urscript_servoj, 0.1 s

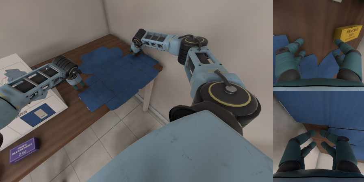R joints 76 54 -88 61 -118 49 108, 667 -486 806, 54 -25 -80, 6 96 -26, 9, tips 19 -15 131, 19 11 129, -19 14 131, -19 -14 131. L joints 88 0 -105 56 -112 64 72, 642 -9 816, 49 5 -87, 86 10 49, 76, tips 19 48 131, 19 -45 131, -19 -45 131, -19 48 131. Torso joints 604. Base. Head -39 55. Camera 107 -45 1293, 44 -36 -82, -63 -78 0
servoj([1.3237, 0.9363, -1.5318, 1.0611, -2.0569, 0.8482, 1.8839]) # right
rq_move(233) # right
set_thumb([0.019, -0.015, 0.131]) # right
set_index([0.019, 0.011, 0.129]) # right
set_middle([-0.019, 0.014, 0.131]) # right
set_ring([-0.019, -0.014, 0.131]) # right
servoj([1.5349, -0.0008, -1.8305, 0.9805, -1.9576, 1.1256, 1.2561]) # left
rq_move(81) # left
set_thumb([0.019, 0.048, 0.131]) # left
set_index([0.019, -0.045, 0.131]) # left
set_middle([-0.019, -0.045, 0.131]) # left
set_ring([-0.019, 0.048, 0.131]) # left
set_torso([0.604])
set_base([0.000, 0.000, 0.0000])
set_head([-0.6778, 0.9669])

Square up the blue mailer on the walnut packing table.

servoj([1.3203, 0.9534, -1.5371, 1.0935, -2.0710, 0.8548, 1.9046]) # right
rq_move(217) # right
set_thumb([0.019, -0.015, 0.132]) # right
set_index([0.019, 0.018, 0.132]) # right
servoj([1.5384, 0.0090, -1.8402, 1.0159, -1.9735, 1.1283, 1.2865]) # left
rq_move(65) # left
set_index([0.019, -0.051, 0.131]) # left
set_middle([-0.019, -0.051, 0.131]) # left
set_base([0.000, 0.000, -0.0001])
